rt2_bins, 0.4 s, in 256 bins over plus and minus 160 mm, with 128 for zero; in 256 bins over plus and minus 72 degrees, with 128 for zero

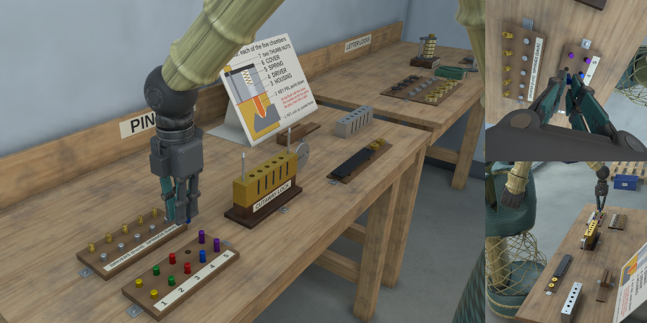R 644 -185 120, 0 0 -100, -94 33 0, 11. Camera 303 390 564, 32 -83 -46, -94 -35 -1

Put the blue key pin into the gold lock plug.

0 110 78 181 128 128 128 237
